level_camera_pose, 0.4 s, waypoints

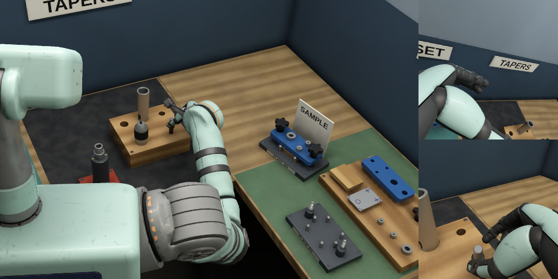R -19 953 1097, -59 76 29, 45 0 90, 16, tips 13 19 105, 13 60 105, 5 36 62. L -416 591 891, 85 40 33, 45 -23 -86, 81, tips 13 10 103, 18 -89 104, 3 -89 105. Camera 1900, 5 68 73, 100 -8 0
R495738524441576529545500590016t500500500i500500500m500500500 L396648473585540533545477414081t500500500i500500500m500500500

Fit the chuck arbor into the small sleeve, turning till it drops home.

R495739524441576529545500590012t500506500i500494500
